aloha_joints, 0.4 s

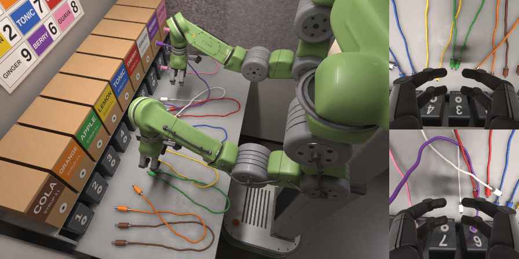R joints 4 -11 75 52 129 142 23, 528 -216 971, 9 6 -99, -16 99 4, 24, tips 18 -20 130, 18 20 130, -18 20 130, -18 -20 130. L joints -3 -25 82 63 116 153 28, 480 180 998, 10 -1 -99, 0 100 0, 24, tips 18 20 131, 18 -20 131, -18 -20 131, -18 20 131. Torso joints 749. Base. Camera 221 503 1721, 19 -53 -83, -96 -27 -4
[-0.044, -0.429, 1.438, 1.099, 2.018, 2.671, 0.488, 0.19, 0.018, 0.020, 0.131, 0.018, -0.020, 0.131, -0.018, -0.020, 0.131, -0.018, 0.020, 0.131, 0.077, -0.200, 1.302, 0.900, 2.244, 2.475, 0.400, 0.19, 0.018, -0.020, 0.130, 0.018, 0.020, 0.130, -0.018, 0.020, 0.130, -0.018, -0.020, 0.130, 0.749, 0.000, 0.000, 0.000]

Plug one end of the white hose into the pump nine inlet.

[-0.044, -0.430, 1.436, 1.101, 2.019, 2.670, 0.489, 0.19, 0.018, 0.021, 0.131, 0.018, -0.019, 0.130, -0.018, -0.019, 0.130, -0.018, 0.020, 0.130, 0.027, -0.208, 1.077, 1.029, 2.405, 2.255, 0.572, 0.20, 0.018, -0.020, 0.130, 0.018, 0.020, 0.130, -0.018, 0.020, 0.130, -0.018, -0.020, 0.130, 0.750, 0.000, 0.000, 0.001]
